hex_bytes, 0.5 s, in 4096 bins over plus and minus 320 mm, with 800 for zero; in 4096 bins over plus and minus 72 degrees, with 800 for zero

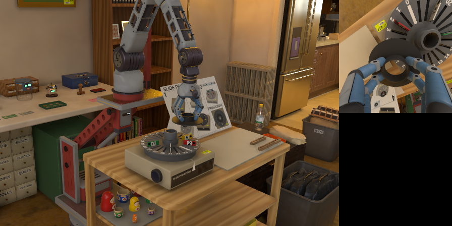R 93 492 1476, 0 100 1, -96 0 -28, 42, tips 19 -29 146, 18 29 146, -18 29 147, -18 -29 146. Base. Camera 1542, 1 31 95, 100 -3 0

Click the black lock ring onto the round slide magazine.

93D9F1831800800800C97800800800800800800800800800800800800800800800
